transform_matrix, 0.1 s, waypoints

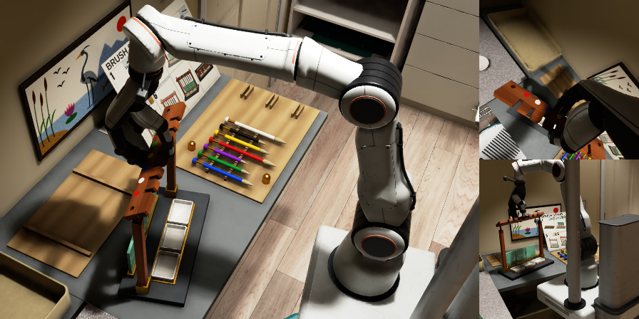R 567 19 1234, -48 -3 -88, 87 9 -48, 44, tips 21 36 176, 33 101 177, 9 101 178, -14 60 79, -31 60 72. Base. Camera 221 838 2159, 13 -67 -73, -96 -26 7
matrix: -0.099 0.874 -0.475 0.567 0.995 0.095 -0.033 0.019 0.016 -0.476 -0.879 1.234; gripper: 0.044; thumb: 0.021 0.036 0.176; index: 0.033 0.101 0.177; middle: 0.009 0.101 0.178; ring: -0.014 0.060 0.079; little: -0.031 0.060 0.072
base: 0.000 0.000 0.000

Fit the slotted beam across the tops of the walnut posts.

matrix: -0.098 0.874 -0.476 0.566 0.995 0.094 -0.033 0.019 0.016 -0.477 -0.879 1.234; gripper: 0.029; thumb: 0.024 0.064 0.168; index: 0.032 0.088 0.174; middle: 0.009 0.084 0.173
